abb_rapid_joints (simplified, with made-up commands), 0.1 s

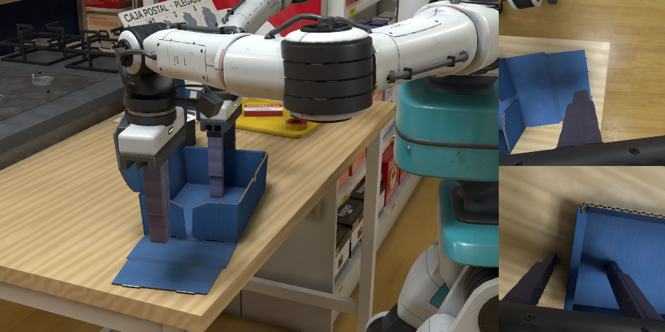R joints 90 15 -106 91 90 -73 76, 446 -25 14, 0 2 -100, 0 100 2, 79. L joints 92 64 -96 103 91 -85 39, 446 333 84, 0 -1 -100, 1 100 -1, 0. Torso joints 336. Base. Camera 136 1190 533, 19 -91 -36, -98 -21 -1
T_ROB_R: MoveAbsJ [90.0,15.2,-106.1,90.7,89.9,-72.7,75.8], v10, fine, tool0;
T_ROB_R: g_MoveTo 78.7;
T_ROB_L: MoveAbsJ [92.4,63.7,-96.5,103.3,90.6,-85.4,38.7], v10, fine, tool0;
T_ROB_L: g_MoveTo 0.0;
Set_torso [336.1];
Set_base [0.0,0.0,0.0];

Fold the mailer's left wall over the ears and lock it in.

T_ROB_R: MoveAbsJ [89.3,13.8,-107.1,89.3,89.4,-72.9,76.1], v60, fine, tool0;
T_ROB_R: g_MoveTo 79.9;
T_ROB_L: MoveAbsJ [88.3,65.2,-97.7,100.5,87.7,-81.0,35.0], v300, fine, tool0;
